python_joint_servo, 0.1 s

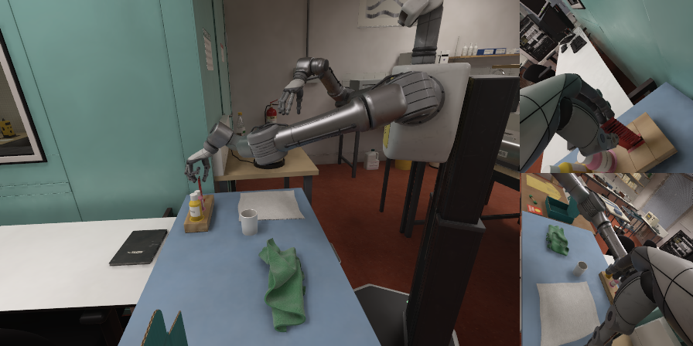R joints 50 59 -19 131 98 -77 0, 516 -145 1203, 3 13 -99, 25 96 14, 104, tips 9 -10 133, 25 112 135, 6 113 135, -11 113 131. L joints 67 26 -69 62 34 -71 81, 848 156 952, 3 3 -100, -91 -41 -4, 24, tips 15 -30 134, 25 -70 135, 6 -71 135, -11 -44 71. Torso joints 802. Base. Camera 153 1004 1381, 40 -84 -36, -91 -41 -4
right.servo_j([0.875, 1.038, -0.340, 2.288, 1.716, -1.346, -0.003])
right.gripper.move(0.104)
right.move_thumb(0.009, -0.010, 0.133)
right.move_index(0.025, 0.112, 0.135)
right.move_middle(0.006, 0.113, 0.135)
right.move_ring(-0.011, 0.113, 0.131)
left.servo_j([1.167, 0.460, -1.203, 1.078, 0.593, -1.245, 1.414])
left.gripper.move(0.024)
left.move_thumb(0.015, -0.030, 0.134)
left.move_index(0.025, -0.070, 0.135)
left.move_middle(0.006, -0.071, 0.135)
left.move_ring(-0.011, -0.044, 0.071)
torso.move(0.802)
base.move(0.000, 0.000, 0.000)

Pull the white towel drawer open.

right.servo_j([0.786, 1.061, -0.360, 2.336, 1.551, -1.287, 0.111])
right.move_middle(0.007, 0.113, 0.135)
left.servo_j([1.204, 0.536, -1.201, 1.209, 0.644, -1.309, 1.408])
left.move_thumb(0.016, -0.031, 0.135)
